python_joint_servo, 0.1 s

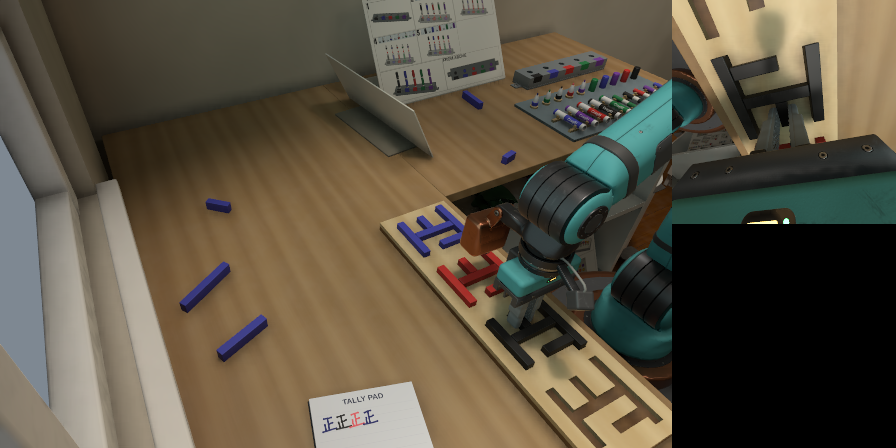R joints -72 -10 123 0 67 93, 205 442 36, 0 0 -100, 36 93 0, 14. Base. Camera 92 987 644, 51 -56 -66, -74 -67 -1
arm.servo_j([-1.255, -0.174, 2.148, 0.000, 1.168, 1.619])
arm.gripper.move(0.014)
base.move(0.000, 0.000, 0.000)

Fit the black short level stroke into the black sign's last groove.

arm.servo_j([-1.254, -0.173, 2.149, 0.000, 1.167, 1.619])
arm.gripper.move(0.030)
